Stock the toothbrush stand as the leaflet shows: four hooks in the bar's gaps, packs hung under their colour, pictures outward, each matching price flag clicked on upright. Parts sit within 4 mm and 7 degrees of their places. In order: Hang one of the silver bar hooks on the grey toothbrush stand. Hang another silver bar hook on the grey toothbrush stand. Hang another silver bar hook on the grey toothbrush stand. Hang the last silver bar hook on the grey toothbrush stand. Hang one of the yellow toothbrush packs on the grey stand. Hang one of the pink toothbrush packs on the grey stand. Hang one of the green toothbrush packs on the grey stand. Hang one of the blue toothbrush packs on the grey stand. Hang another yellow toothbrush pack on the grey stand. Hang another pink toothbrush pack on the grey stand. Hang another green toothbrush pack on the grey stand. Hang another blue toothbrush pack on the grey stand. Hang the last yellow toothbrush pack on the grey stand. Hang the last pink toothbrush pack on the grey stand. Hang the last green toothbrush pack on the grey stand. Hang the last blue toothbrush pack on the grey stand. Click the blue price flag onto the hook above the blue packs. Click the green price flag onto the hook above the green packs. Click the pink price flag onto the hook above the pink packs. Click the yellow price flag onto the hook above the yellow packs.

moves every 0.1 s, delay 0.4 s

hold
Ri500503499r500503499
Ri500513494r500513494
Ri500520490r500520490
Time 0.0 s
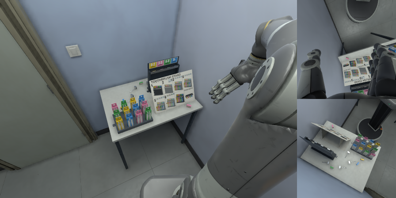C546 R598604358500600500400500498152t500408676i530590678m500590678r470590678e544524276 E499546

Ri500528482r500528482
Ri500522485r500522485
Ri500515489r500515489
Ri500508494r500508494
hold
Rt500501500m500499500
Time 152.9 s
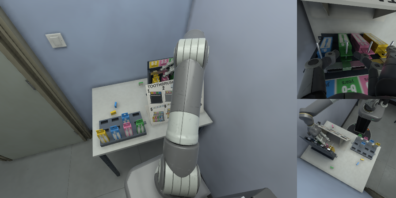C549 R549647444478596516406483470044t500465676i530619662m500533678r470619662e531554343 E477549

R500499499r500501499
R501491498i500502498
R501482495
R499477492
R494476487i500503497
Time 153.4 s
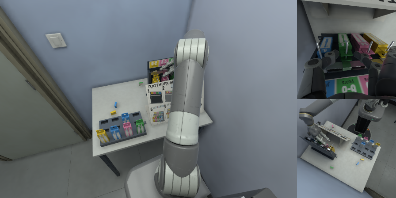C549 R549647443478596516406483470045t500465676i530623659m500533678r470624657e531554343 E477549

R482476478500500499500
R470476468e478469466
R460478460500500498500
R455482457500500498500
R452485456500501498500
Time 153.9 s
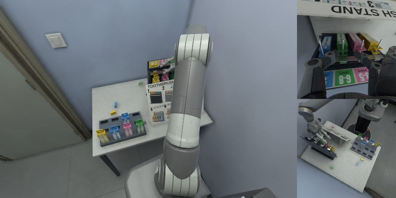C549 R547636438478596516406484470045t500465676i530622659m500533678r470624657e530548338 E477549

R451487455499501498500
R450490454499500498500
R451495455499500498500
R452502455499500498500
R451508455
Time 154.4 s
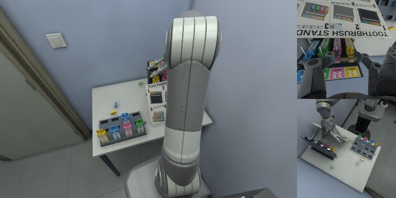C549 R524626416482597518405488471045t500465676i530622659m500533678r470624657e519531314 E477549

R451513456499500499500
R452515457500500499500
R451517457500500499500
R451518458500500499500
R453520459500499498500
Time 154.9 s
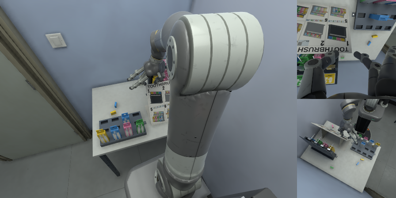C549 R497627391485597518404491472045t500465676i530622659m500533678r470624657e517522289 E477549

R456521461
R463521467499500499500
R473520476
R485516487
R494510495
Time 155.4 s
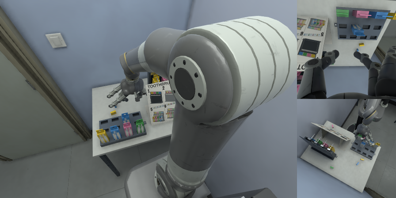C549 R470637368489597519404495472045t500465676i530622659m500533678r470624657e517521278 E477549

R498504498
R500501499500500500500
hold
R500500500
hold
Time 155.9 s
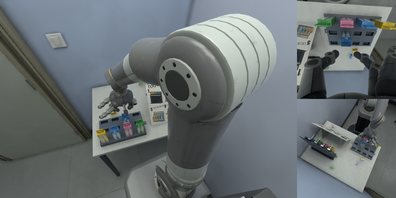C549 R460645359490598519404495472045t500465676i530622659m500533678r470624657e514521280 E477549

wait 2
R501509500
R501518500
R500521500
R500519500
R500517500
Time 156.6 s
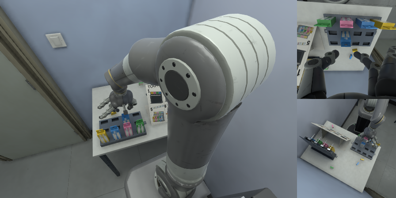C549 R460645359490598519404496472045t500465676i530622659m500533678r470624657e514521280 E477549

R500513500500499500500
R500508500
hold
hold
hold
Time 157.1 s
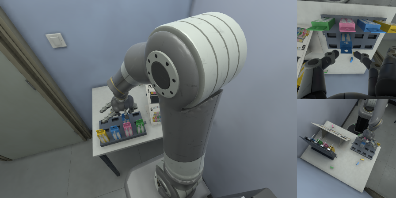C549 R460656359490598519404496472045t500465676i530622659m500533678r470624657e510522286 E477549

hold
Rt500506500i500502498m500494500
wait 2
Rt500503499m500496499
Rt500504499i500500499m500494498r500495505
Ri500498502r500493506
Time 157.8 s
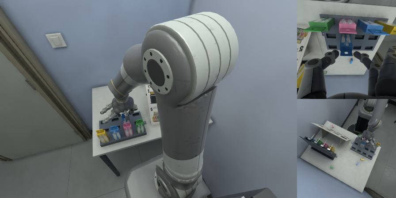C549 R460658359490598518404496471043t500466676i530622659m500532678r470624657e509523287 E477549

Rt500504499i500497503m500494498r500493506
Ri500498501r500494505
Ri500498501r500494505
Ri500498502
Ri500494504r500498501
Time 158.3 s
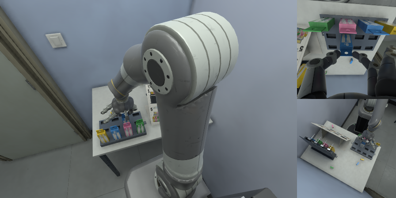C549 R460658359490598518404496471034t500470676i530618663m500527678r470620661e509523287 E477549

R500495500
R500487500i500497502r500502498
R501478500i500497502r500504497
R501473500
R502472504
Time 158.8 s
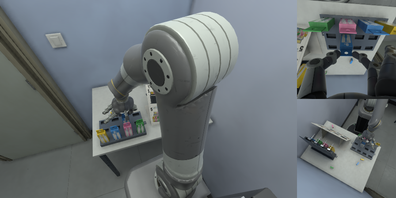C549 R460658359490598518404496471034t500470676i530613666m500527678r470612667e509523287 E477549

R504473511
R508475524
R515478538500499499500
R520481549
R522483555500499500500
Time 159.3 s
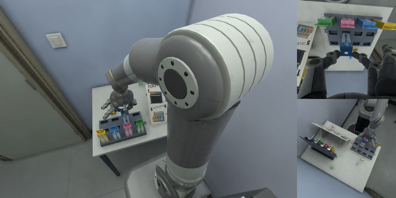C549 R461644360490598519404496471034t500470676i530609669m500527678r470612668e514521281 E477549

R525484556
R528486555501499500500
R534489550502501500500
R541493543502503500500
R549496533502505501500
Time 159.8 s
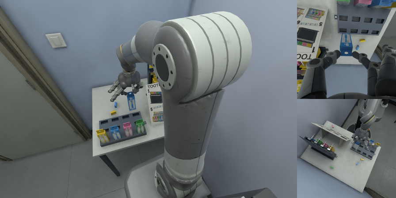C549 R470633384490598518405496469034t500470676i530609669m500527678r470612668e512522288 E477549

R556498525503507502500
R560498519502508501500
R561500515500507499500
R561502516497505499500
R561503519494503499500e507513531
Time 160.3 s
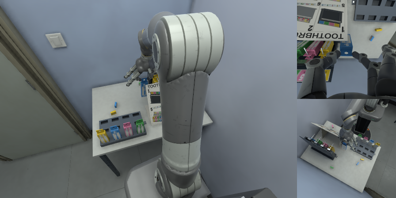C549 R493629407490597520404495474034t500470676i530609669m500527678r470612668e512526301 E477549

R561505522492503498500
R558508523492504498500
R557513522494504498500
R556521522496504499500
R553524522502502500500
